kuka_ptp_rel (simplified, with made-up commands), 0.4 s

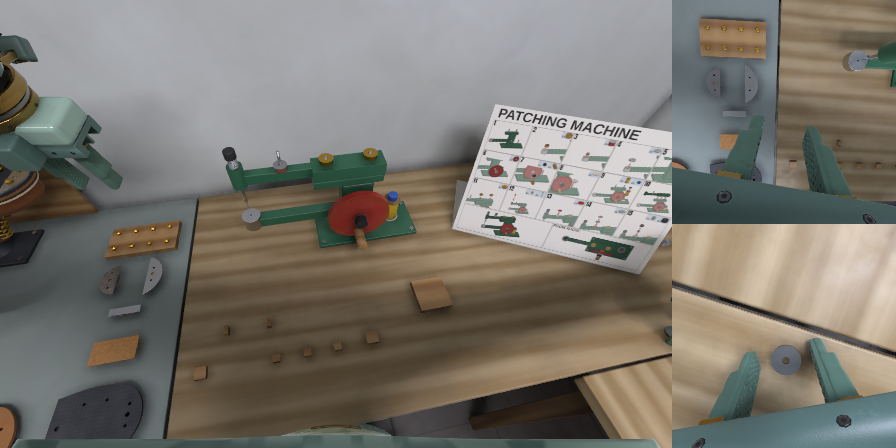R joints 63 73 -100 54 113 -70 143, 314 -686 14, -19 -16 -97, -65 76 0, 48. L joints 105 72 -87 120 126 -111 84, 427 336 322, 21 0 -98, 0 -100 0, 37. Torso joints 374. Base. Head 0 52. Camera 129 0 603, 61 0 -79, 0 -100 0

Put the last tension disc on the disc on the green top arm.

R: PTP_REL {A1 -0.22, A2 -0.08, A3 0.21, A4 -0.41, A5 0.51, A6 0.11, A7 -0.54}
R: GRIP(1.7)
